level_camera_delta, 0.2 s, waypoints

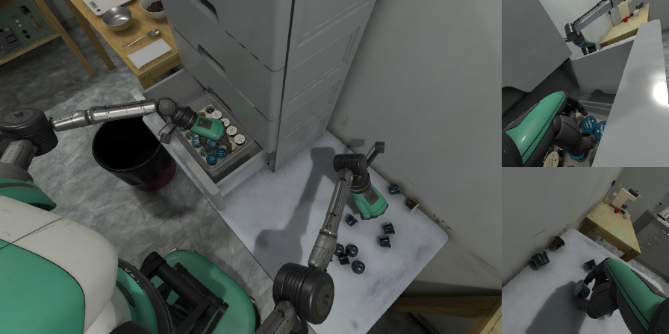R 332 820 255, 11 99 8, 65 -1 -76, 11, tips 15 28 124, 15 66 125, 7 43 70, -10 40 62, -21 39 56. L -120 790 436, 19 97 -17, -97 21 10, 25, tips 16 -19 124, 16 -74 125, 6 -44 67, -10 -42 58, -22 -41 53. Base. Camera 850, -2 90 43, 100 3 0

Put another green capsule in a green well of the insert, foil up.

R486468492505492494489t500511498i501492498m500500496r500500496l500501497 L501480499500500500502t499501501i500499500m500500506r500501507l501501506 B500500500
